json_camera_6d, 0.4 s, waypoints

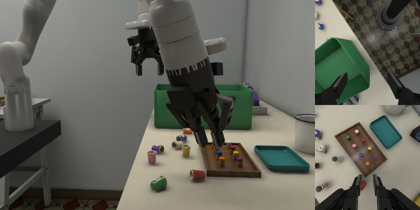R 95 56 517, 32 88 36, 75 -1 -66, 27. L -27 -113 952, 1 99 11, -80 -6 60, 85. Camera 232, 0 -98 -19
{"right": {"position": [0.095, 0.056, 0.517], "rotation": [0.573, -0.479, 0.664, 0.754, -0.009, -0.657], "gripper": 0.027}, "left": {"position": [-0.027, -0.113, 0.952], "rotation": [-0.600, 0.093, -0.795, -0.800, -0.057, 0.597], "gripper": 0.085}}

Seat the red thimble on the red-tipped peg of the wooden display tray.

{"right": {"position": [0.079, 0.064, 0.508], "rotation": [0.835, -0.457, 0.307, 0.397, 0.113, -0.911], "gripper": 0.031}, "left": {"position": [-0.027, -0.113, 0.952], "rotation": [-0.600, 0.093, -0.795, -0.800, -0.057, 0.597], "gripper": 0.085}}
